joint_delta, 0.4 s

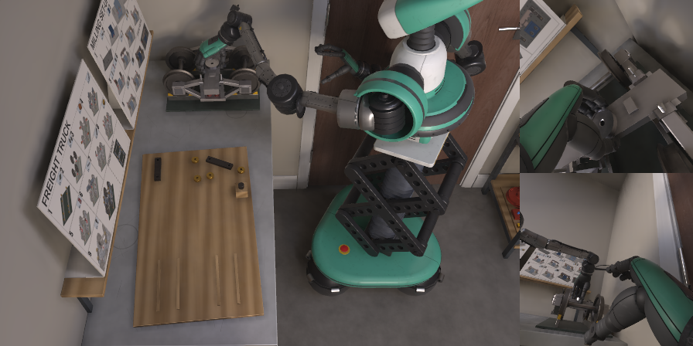R joints -29 34 -13 126 11 37 26, 364 -97 90, 70 69 -15, 29 -9 95, 96, tips 15 -12 123, 21 106 124, 4 106 125, -13 107 122, -28 104 102. L joints 83 9 -65 54 31 -87 67, 694 99 102, -2 2 -100, -86 -51 1, 44, tips 15 -17 124, 20 -77 125, 4 -77 126, -13 -77 122, -28 -72 109. Torso joints 253. Base. Camera -150 1215 1299, 31 -52 -79, -87 -50 -1

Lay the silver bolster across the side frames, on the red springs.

R499500500500500501500500t500500500i500500500m500500500r500500500l500500500 L494500499501496504503485t501463488i501521495m500512497r500506499l500500500 B500500500
